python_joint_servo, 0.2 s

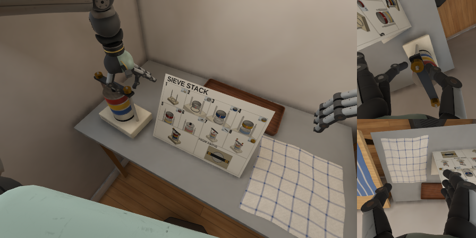R joints 157 52 -130 125 -84 39 75, 403 -298 394, 1 0 -100, 24 97 0, 112, tips 0 -65 145, 23 64 147, 0 64 147, -23 64 147. L joints 123 46 -125 98 -77 21 90, 544 319 258, 0 -1 -100, -68 73 0, 36, tips 0 28 145, 23 -103 129, 0 -26 146, -23 -100 131. Torso joints 750. Base. Camera 127 17 689, 59 14 -80, 24 -97 0
right.servo_j([2.739, 0.914, -2.278, 2.182, -1.463, 0.673, 1.305])
right.gripper.move(0.112)
right.move_thumb(0.000, -0.065, 0.145)
right.move_index(0.023, 0.064, 0.147)
right.move_middle(0.000, 0.064, 0.147)
right.move_ring(-0.023, 0.064, 0.147)
left.servo_j([2.152, 0.804, -2.184, 1.707, -1.339, 0.372, 1.576])
left.gripper.move(0.036)
left.move_thumb(0.000, 0.028, 0.145)
left.move_index(0.023, -0.103, 0.129)
left.move_middle(0.000, -0.026, 0.146)
left.move_ring(-0.023, -0.100, 0.131)
torso.move(0.750)
base.move(0.000, 0.000, 0.000)

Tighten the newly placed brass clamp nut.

right.move_thumb(0.000, -0.066, 0.145)
left.servo_j([2.162, 0.804, -2.200, 1.715, -1.324, 0.372, 2.088])
left.move_thumb(0.000, 0.027, 0.145)
left.move_index(0.023, -0.102, 0.129)
left.move_ring(-0.023, -0.103, 0.129)
